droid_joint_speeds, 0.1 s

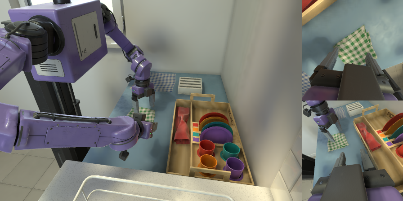R joints 71 84 76 120 -27 -39 -82, 394 -189 957, 15 83 -53, 98 -18 0, 48. L joints 29 27 114 119 -100 -123 77, 333 28 876, 4 -7 -100, -63 -78 3, 86. Torso joints 843. Base. Camera 512 -716 1405, -16 83 -54, 98 18 -2

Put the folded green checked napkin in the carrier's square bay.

[0.01, 0.01, 0.00, 0.01, -0.01, -0.01, 0.02, 0.49, 0.00, 0.08, 0.02, 0.09, 0.05, 0.17, -0.68, 0.08, -0.005, 0.000, 0.000, 0.00]
